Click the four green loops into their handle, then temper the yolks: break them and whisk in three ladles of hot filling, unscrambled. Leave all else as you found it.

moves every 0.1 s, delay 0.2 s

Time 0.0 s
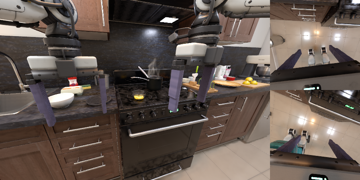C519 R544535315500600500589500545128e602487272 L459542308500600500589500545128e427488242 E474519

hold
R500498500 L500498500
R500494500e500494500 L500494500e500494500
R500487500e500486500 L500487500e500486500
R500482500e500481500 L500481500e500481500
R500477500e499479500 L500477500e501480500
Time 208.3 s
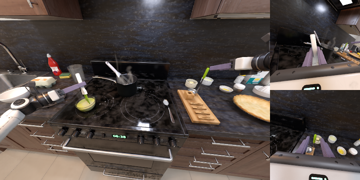C534 R618548376495547588600500506050e637536246 L421571372564500576570459441019e382579246 E494535

L530502535496500495500e517501535
L517505519495500494500e507500516
L485507480494500494500
L472498467503500503500
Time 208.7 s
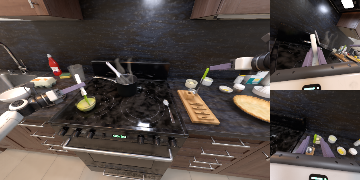C534 R618549376495548588600500506050e637536246 L424572374565500576564446445019e382579247 E494535

L481488480513500515500
L504490508514500517500
L523495528510501511500
L526502530498500497500
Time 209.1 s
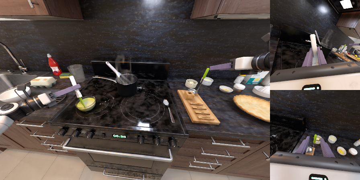C534 R618548376495547588600500506050e637536247 L415571365564501577570458442019e379578241 E494535

L517507519487499485500
L497510493486499483500e494498492
L479509471491500489500
L474499469502500503500
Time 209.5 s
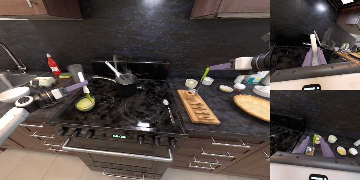C534 R618548376495547588600500506050e637536246 L424572375564500577566448445019e382579247 E494535

L483488483512501514500
L511489516510501512500
L532497540503500503500
L512506512493500492500
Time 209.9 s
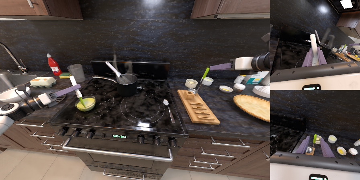C534 R618548376494547588600500506050e637536247 L416571366564501577569456443019e380579243 E494535

L481511474489499487500e485497472
L482500479503499503500
L504490507516501518500
L518499521502501503500
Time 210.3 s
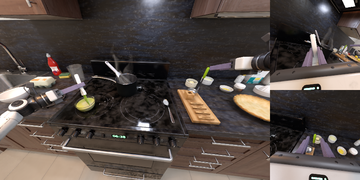C534 R618548377494547588600500506050e638536247 L417573367563501577566447447019e380579241 E494535

L516509515485500483500
L490502488493499491500
L472491470508500509500
L497490499509501511500
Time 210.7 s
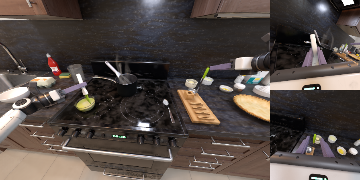C534 R618549376495548588600500506050e637536246 L422573373565500576565447445019e382579246 E494535

L528497534503500503500e516500534
L514507513493500492500
L482511474489499487500
L482500478503500503500
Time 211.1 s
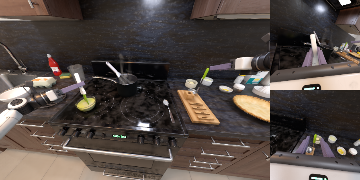C534 R618549376495548588600500506050e637536246 L423571374565500576568455442019e382579246 E494535

L503490506516501519500
L517498521503500504500
L516509515486500483500
L490502488493500491500
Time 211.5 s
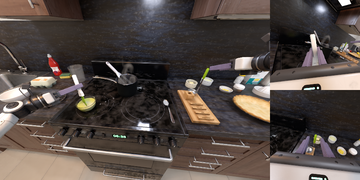C534 R618548376495547588600500506050e638536247 L419571369564500577571462441019e381580243 E494535

L472491470507500509500e482492471
L497490499509500511500e496494500
L529497534503500503500
L514507514493500492500
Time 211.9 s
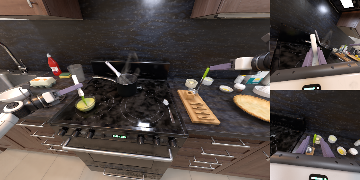C534 R618548377494547588600500506050e638536247 L416571367564501577569456443019e380578243 E494535

L481511475489500487500
L481500478503500503500
L503490506516500519500
L518498520503500504500
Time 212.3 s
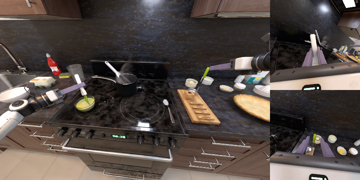C534 R618549376494547588600500506050e637536246 L418573369564500577564445447019e380579242 E494535

L516509515486500483500
L496504495492500490500e496497495
L480495479505500507500
L483493482507500509500
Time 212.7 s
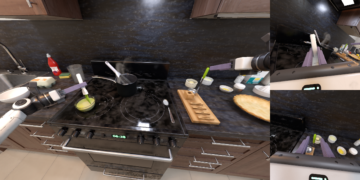C534 R618548376495547588600500506050e637536246 L422574373564500576564445446019e382580245 E494535

hold
L500500500501500501500
hold
hold
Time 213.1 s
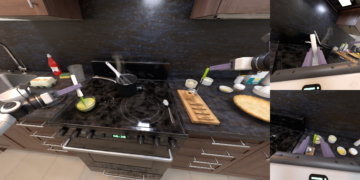C534 R618549376495547588600500506050e637536246 L417572367564501577569455443019e380579241 E494535

hold
hold
hold
hold
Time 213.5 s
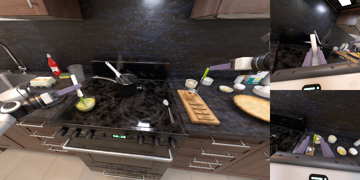C534 R618548376495547588600500506050e637536246 L417572367564501577569456443019e380579241 E494535

hold
hold
L514498517501500501500
L523498528501500500500
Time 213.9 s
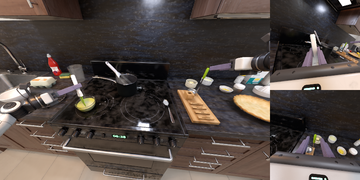C534 R618548376495547588600500506050e637536246 L417572367564501577569456443019e380579241 E494535

L505504503494500492500
L481509474490499488500
L485499482503500504500e490497484
L502489504517501520500e501498507
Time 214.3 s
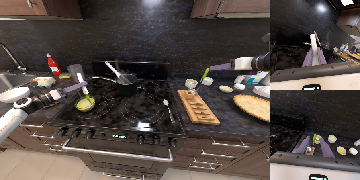C534 R618549376494548588600500506050e637536246 L419573370564500577566448446019e380580241 E494535

L498492500508500510500
L487502484493500491500
L497509493486500483500
L518512517487500485500
